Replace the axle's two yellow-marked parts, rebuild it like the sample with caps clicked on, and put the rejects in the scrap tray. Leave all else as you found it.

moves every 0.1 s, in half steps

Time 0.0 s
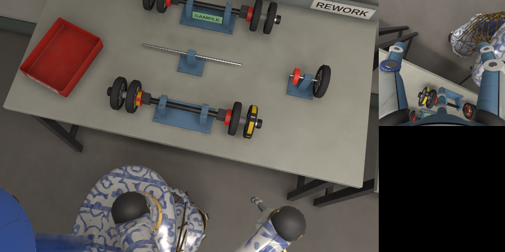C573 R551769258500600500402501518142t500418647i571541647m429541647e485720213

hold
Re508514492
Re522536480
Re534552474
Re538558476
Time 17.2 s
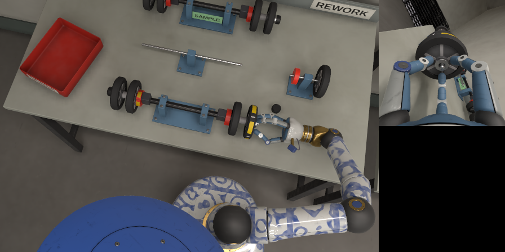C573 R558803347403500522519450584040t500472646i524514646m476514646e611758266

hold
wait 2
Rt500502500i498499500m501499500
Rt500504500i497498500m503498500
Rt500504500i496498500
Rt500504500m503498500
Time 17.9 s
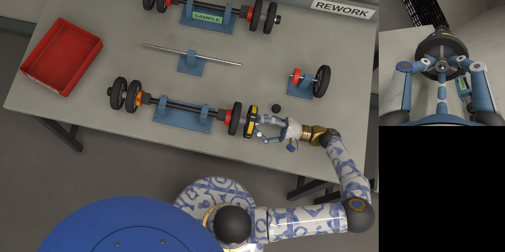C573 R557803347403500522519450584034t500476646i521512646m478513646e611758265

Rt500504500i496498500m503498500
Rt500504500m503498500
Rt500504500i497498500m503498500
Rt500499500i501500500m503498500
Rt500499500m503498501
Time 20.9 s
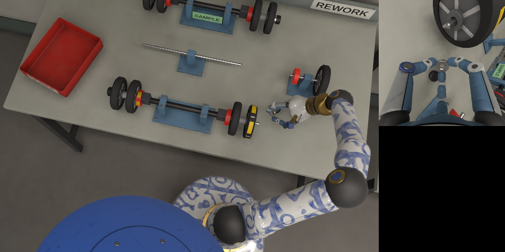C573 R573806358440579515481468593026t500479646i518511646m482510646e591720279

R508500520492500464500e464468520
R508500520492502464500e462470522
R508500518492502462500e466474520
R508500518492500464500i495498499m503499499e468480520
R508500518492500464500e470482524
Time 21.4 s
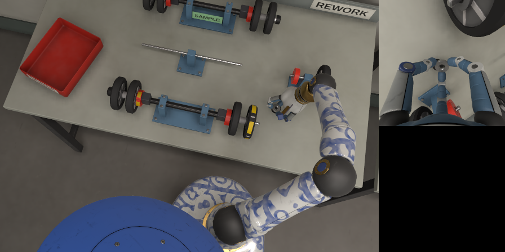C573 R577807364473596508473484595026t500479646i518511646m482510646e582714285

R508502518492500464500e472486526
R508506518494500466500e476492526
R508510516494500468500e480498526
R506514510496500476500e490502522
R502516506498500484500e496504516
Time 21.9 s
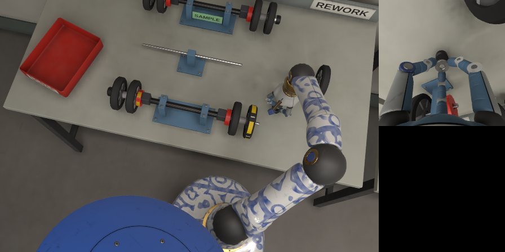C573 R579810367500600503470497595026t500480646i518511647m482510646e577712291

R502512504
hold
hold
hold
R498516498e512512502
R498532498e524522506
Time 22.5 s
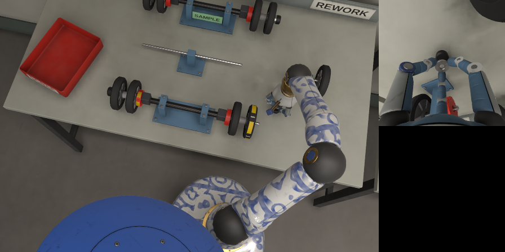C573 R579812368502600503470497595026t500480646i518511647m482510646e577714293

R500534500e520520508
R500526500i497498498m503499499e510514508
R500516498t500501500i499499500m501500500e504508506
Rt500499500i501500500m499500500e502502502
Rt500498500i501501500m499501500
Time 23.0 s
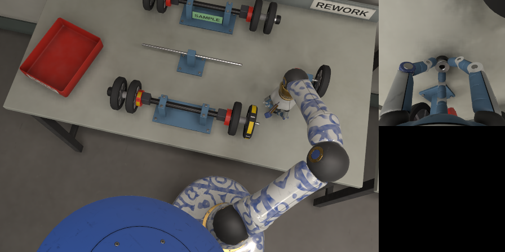C573 R579818368502600503470497595027t500479647i518512647m481511647e580717294

Rt500497500i502501500m498501500
Rt500497500i502501500m498501500
Rt500496500i504502500m496502500
Ri503502500
Ri502501500m498501500
hold
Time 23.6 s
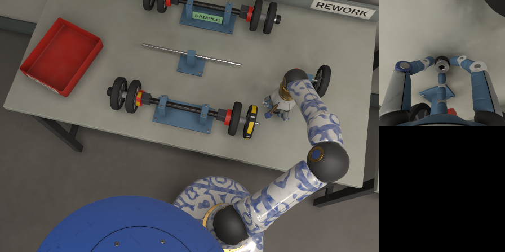C573 R579818367502600503470497595037t500474646i522514647m477513646e580717294

hold
hold
R500482500
R500464500500500502500t500497500i503501500m498501500
R498464496502500508500t500491500i508504500m493504500
R496474492504500518500t500486500i512506500m488507500
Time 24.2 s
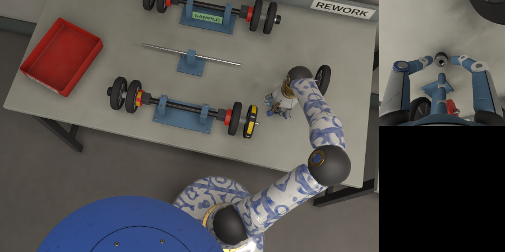C573 R579812367498600504470495595046t500469647i527516647m474515647e580715291

R494484488504500524500t500483500i515508500m485509500
R494490486504500526500t500482500i516509500m483510500
R494494486506500528500t500482500i517510500m483510500
R494496486506500528500t500482500i517510500m483510500
R494496486506500528500t500482500i517510500m483510500
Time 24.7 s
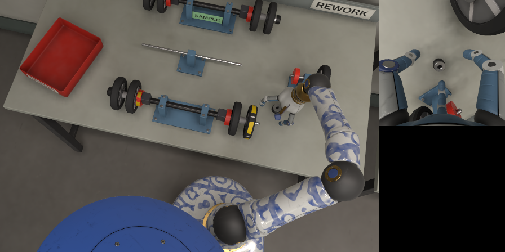C573 R577810364476597508472485595095t500444647i547527647m452528647e589720283

R494496486506500528500t500482500i516509500m484509500
R496496486506500528500
R494496486506500528500
R494498486506500528500i502501499
R494498486506498528500
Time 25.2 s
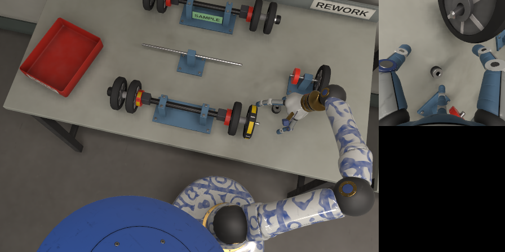C573 R574809360450585514478472594130t500426647i563536647m437536647e598728275

R494498484506498528500
R494498484506500528500
R494498484506500528500i501500500
R494498486506500528500
R496498486506498528500e520542482
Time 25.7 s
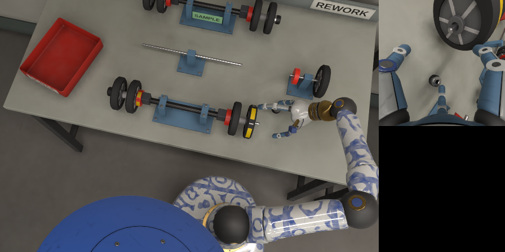C573 R572808356432571517485463592131t500426647i563537647m437536647e605740268

R496498486506498528500
R494498484506500528500
R494498484506500528500
R494498486506500526500e512536488
R494498486504498526500e506522494
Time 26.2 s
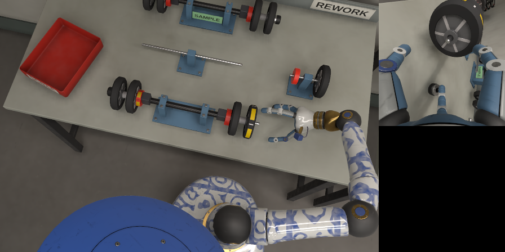C573 R570806352415548521496455589131t500426647i564537647m437536647e610751263

R494498484504498528500e504516496
R494498486506500528500e506520500
R494496486506500526500e504516496
R494496486506500528500e504518498
R494498486506500528500e504520500
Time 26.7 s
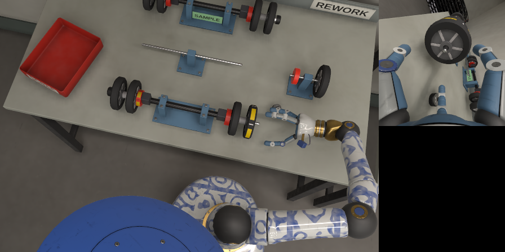C573 R569805348405523522508451587131t500426647i564537647m437536647e611756262

R492498486506498528500e504520504
R488496488506498526500e504520506
R484496490506500526500e504520506
R472498496504500520500e502512506
R460498504502498512500e500500512
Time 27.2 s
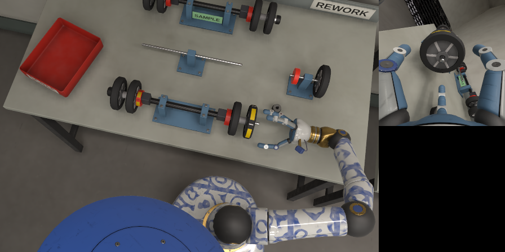C573 R563804345402501522518450585131t500426647i564537647m437536647e612760263

R452500508e496484520
R454500510t500503500i497499500m501499500e496484516
R460498510t500505500i496497500m503498500e498492506
R470500508t500505500i496497500e500498504
R482500504i496497500m503498500e498494504
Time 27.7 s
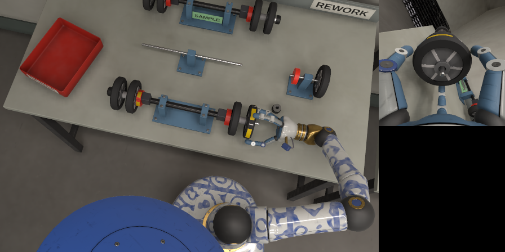C573 R553804348402500521519450585124t500431647i560534647m439535647e611758267

Rt500502500i495498500m503498500e498494502
Ri495498500m503498500
R500500500t500502500i495498500m503498500
Rt500503500i500500501m499501500
R498500500t500503500i500500501
Rt500503500
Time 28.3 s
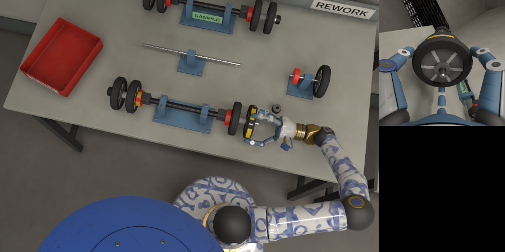C573 R552804348402500521518450585118t500434647i558534647m441534647e611758267

Rt500508501i486492501m513493501
Rt500530499i459476495m540477496
Rt500549491i439465479m561465481
R504500500t500554487i434462472m565462474
R518500496
R536500492
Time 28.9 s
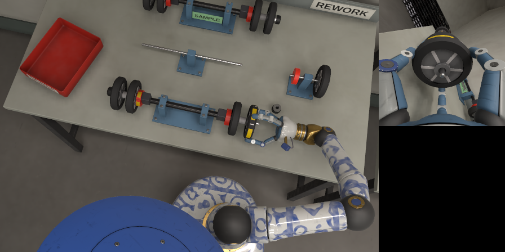C573 R553803348402500521518450585111t500438647i555532647m444532647e611758267

R550500490
R556500488i436462472
R554498486500502500500
R546494486
R526478482500500498500e496476488
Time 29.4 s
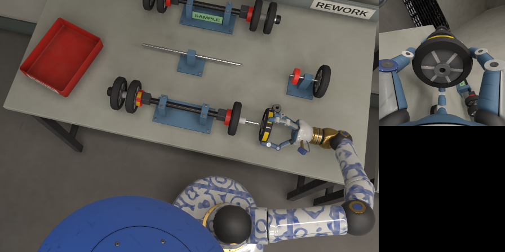C573 R567803344402500522519450585111t500438647i555532647m444533647e611759263

R502460480498500494500
R476438476494502488500
R456424474492502480500
R440420478490504472500e442372464
R434426486488504468500e426366474
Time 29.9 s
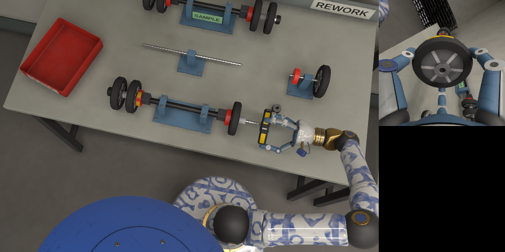C573 R560787338404516524514453587111t500438647i555532647m444533647e603735255

R430430490486504468500e412372482
R428434494488504466500e396378488
R424438498488504466500e380386495
R420440504488504468500e366398503
R418444508488506468500
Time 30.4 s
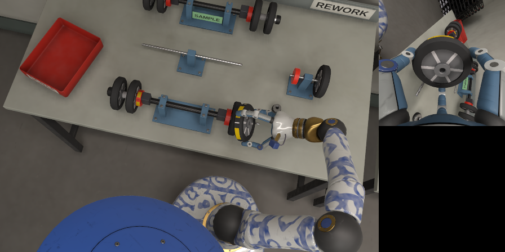C573 R540771337416549524504460592111t500438647i555532647m444533647e573703252

R416450512486504468500m564461474
R414458516486504468500e394462496
R412462522486504468500e446486482
R414464526488504468500
R412470532490504468500
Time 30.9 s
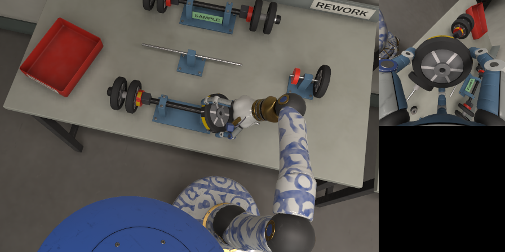C573 R517761342438576519497474596111t500438647i555532647m444533647e546692251

R412478538490504468500
R414486542488506468500
R416496550488506468500
R420504554488504468500
R426514558488504468500
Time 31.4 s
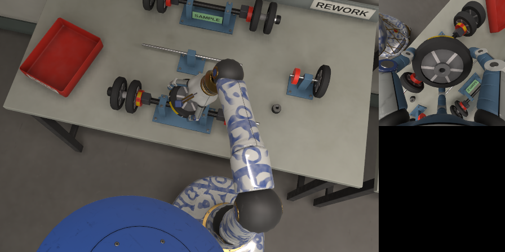C573 R495759354466593511495486599111t500438647i555532647m444533647e529690267

R430524562488506468500
R438534566488506468500
R444542568490504470500
R452550570492504474500e408556586
R462554568494504482500e422560580
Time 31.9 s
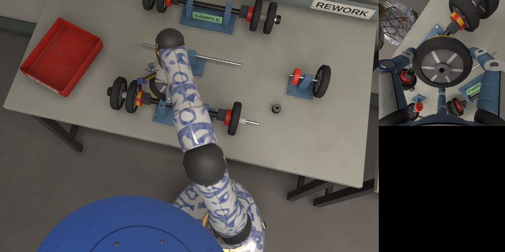C573 R479770371495600501498499600111t500438647i555532647m444533647e503700292

R474546554498502490500
R488532536500500496500i437461472m564460474
R496514516
R500504506
hold
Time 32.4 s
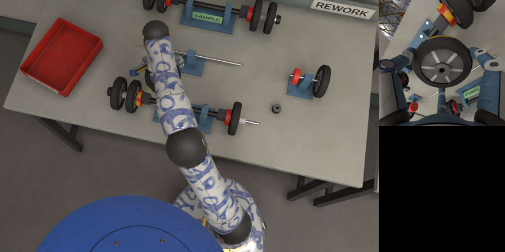C573 R475777379500600499498501600111t500438647i555532647m444532647e496708301

hold
hold
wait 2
R500496500
hold
hold
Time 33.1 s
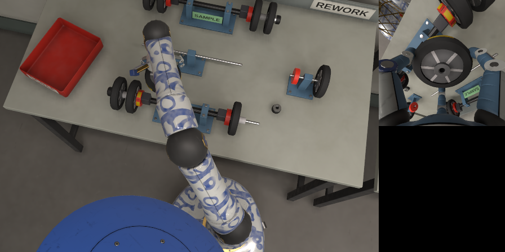C573 R475777379500600500498500600111t500438647i555532647m444532647e496708301

hold
B500501500
B500505500
B501511500
B501517500
B502523500
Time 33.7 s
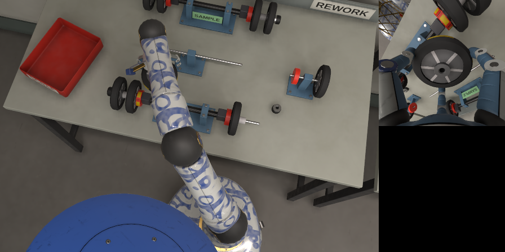C573 R471777381500600500498500600111t500438647i555532647m444532647e492708302

B502528500
B502532500
B502536499
B503541499
B503544500
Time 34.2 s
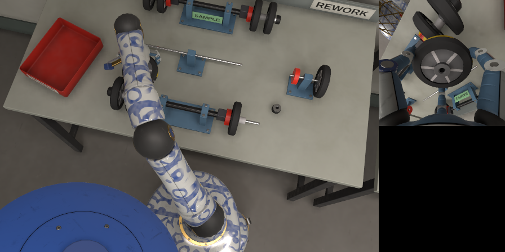C573 R454777385500600500498500600111t500438647i555532647m444532647e475708307

B503548500
B503550500
Ri437460472m563459473 B504552500
B504553500
B504554499
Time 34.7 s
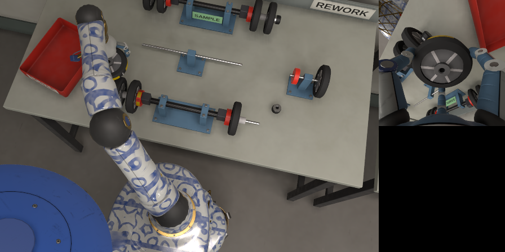C573 R428777392500600500498500600111t500437647i555532647m444532647e448708314

B503553499
B503552500
B503551500
B504550500
B504548499
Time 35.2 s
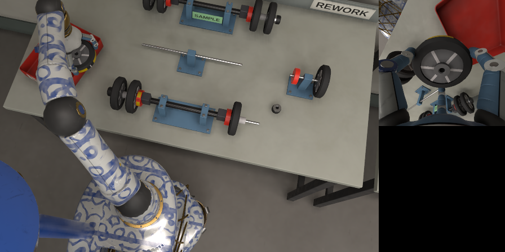C573 R400777400500600500498500600111t500437647i555532647m444532647e421708321

B503544499
B502541500
B502537500
B502532500
B502527500
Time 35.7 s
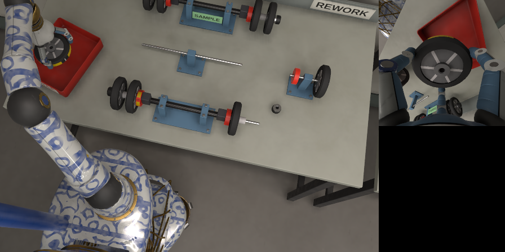C573 R380777405500600500498500600111t500437647i555532647m444532647e400708327

B502521500
B501516500
B501510500
B500505500
hold
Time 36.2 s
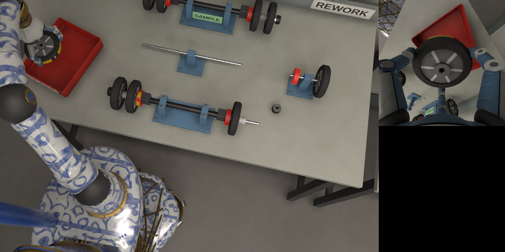C573 R372777407500600500498500600111t500437647i555532647m444532647e393708329

hold
hold
hold
R502516500i438460472m563460474
R506536500
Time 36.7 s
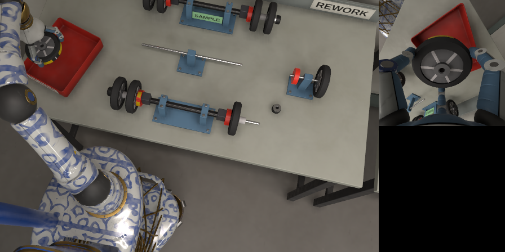C573 R373780407500600500498500600111t500437647i555531647m444532647e393708329

R508560502
R510578502
R512590502
R514592502
R514588500502500500500
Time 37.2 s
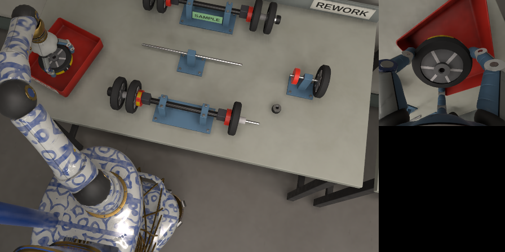C573 R376800408500600499498501600111t500437647i555531647m444532647e391711332

R512582500
R506562500
R502544500
R500530500
R500522500t500542494i450468486m551467487e490510504
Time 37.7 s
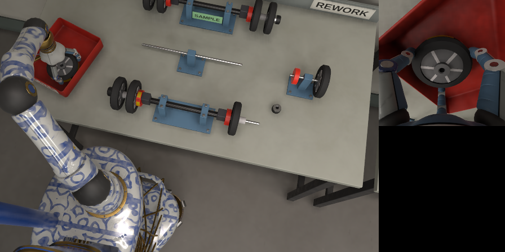C573 R377817408500600500499500600111t500437647i555531647m444532647e389715337

R500512500t500514500i482488500m518488500
Rt500499500i501500500m499500500
Rt500499500i501501500m499501500
Rt500499500i501501500m499501500
Rt500499500i501501500m499501500
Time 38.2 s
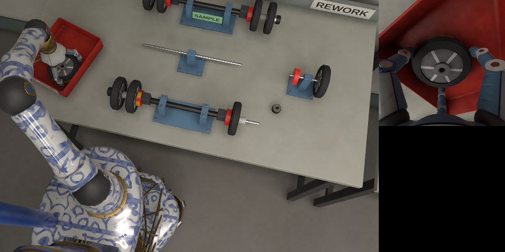C573 R377818408500600500498500600117t500434647i557533647m441533647e388716337

Rt500494500i504502501m496503501
Rt500490500i508505500m492505500
Rt500494500i506504500
Rt500499500i502501499m498501499
Ri498499499m502499499
Rm504498500
Rt500501500
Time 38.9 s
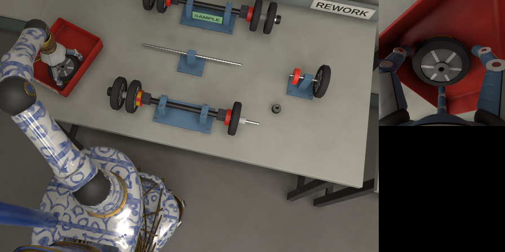C573 R377817408500600500498500600129t500428647i562536647m437537647e388716337

hold
hold
R502480500i501500500
R502456498
R502440496
R508432494t500502500i497498500m502499500
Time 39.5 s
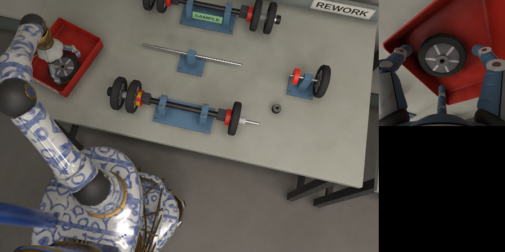C573 R377810408500600500499500600128t500429647i562536646m438536647e390713334

R524436480t500508500i492496500m506496500
R540446466t500511500i489494500m509494500
R546460464496498498500t500510500i489494500m509494500
R540474468492496496500t500507500i489494500m510495500
R530484474486490490500t500504500i489494500m510495500
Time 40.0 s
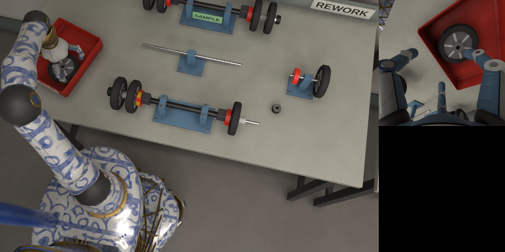C573 R388796400502600497496503600099t500441647i548528646m450529647e397704326

R522490482482484484500t500504500i489494500m510495500
R518494488478482480500t500506500i489494500m510494500
R516496488474480480500t500508500i490494500m510494500
R514496488474480480500t500509500i490494500m510494500
R514498488474480478500t500509500i490494500m510494500
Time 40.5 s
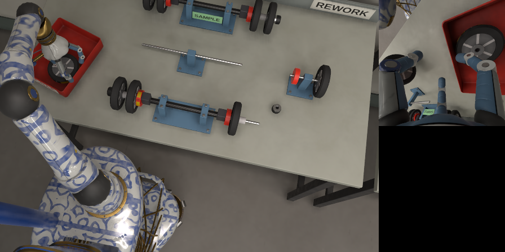C573 R393794395522595478481526595070t500451647i533519647m464521647e393709332

R514500488474480478500t500511500i495497500m511494500
R514500488474478480500t500512500i496498500m505497500
R514500486474478480500t500512500i497498500m505497500e472534522
R514500486474480478500t500502500i498499500m502499499
R512502486474480478500t500512496i483490494m518489493
